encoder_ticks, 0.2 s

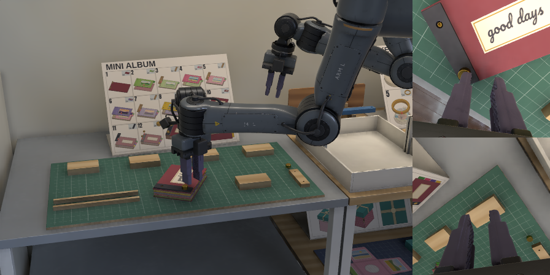R joints -30 -5 5 141 -2 -101 -95, 278 -262 191, 17 0 -99, -99 0 -17, 22. L joints 8 -8 2 85 -68 -99 -148, 434 127 67, 0 0 -100, -58 -81 0, 26. Torso joints 662. Base. Camera 80 1380 702, 23 -90 -37, -97 -24 -1
1703,1990,2108,3658,2022,899,970,22,2143,1952,2069,3017,1275,921,360,26,662,0,0,2048

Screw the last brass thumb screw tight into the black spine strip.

1703,1990,2108,3658,2022,899,970,22,2097,1954,2010,3068,1357,916,517,26,662,0,0,2048
